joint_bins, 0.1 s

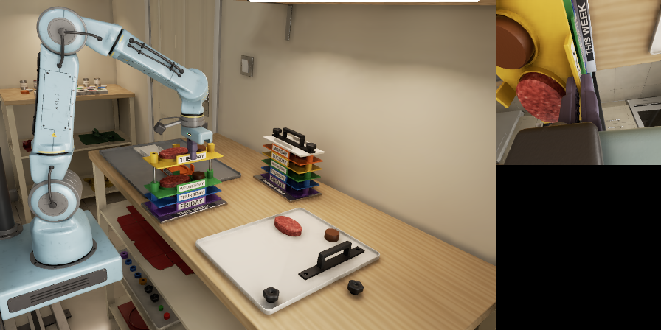R joints 18 3 4 117 -20 70 -35, 406 -89 181, 0 0 -100, 3 -100 0, 3. Torso joints 468. Base. Camera -85 -985 546, 57 74 -36, 80 -60 6

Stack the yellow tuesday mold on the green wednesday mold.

128 132 128 135 132 115 133 0 128 128 128 128
